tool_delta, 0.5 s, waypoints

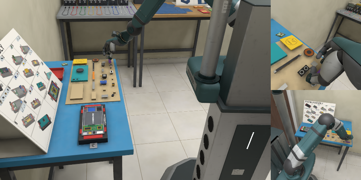R -146 501 1129, -41 89 -23, -48 0 88, 15, tips 17 26 106, 17 68 108, 6 43 74. Base. Camera 542, 1 53 85, 100 -3 0

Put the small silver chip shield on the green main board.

R499502503500500500501t500500501i500500500m500500500 B507500501
